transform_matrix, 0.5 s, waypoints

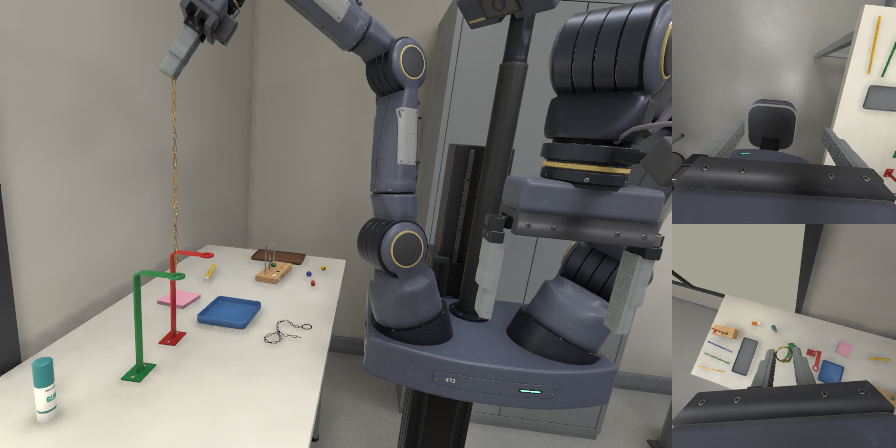R 205 -574 531, 19 -46 -87, -93 -37 0, 24. L 438 -83 311, 0 0 -100, 0 -100 0, 110. Camera 774 -267 450, -97 -7 -23, -9 99 9
right matrix: 0.317 -0.929 0.189 0.205 -0.805 -0.369 -0.465 -0.574 0.501 -0.004 -0.865 0.531; gripper: 0.024
left matrix: 1.000 0.000 -0.002 0.438 0.000 -1.000 0.002 -0.083 -0.002 -0.002 -1.000 0.311; gripper: 0.110

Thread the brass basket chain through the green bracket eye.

right matrix: 0.318 -0.929 0.189 0.205 -0.805 -0.369 -0.464 -0.574 0.501 -0.004 -0.865 0.498; gripper: 0.019
left matrix: 1.000 0.000 -0.001 0.438 0.000 -1.000 0.001 -0.083 -0.001 -0.001 -1.000 0.311
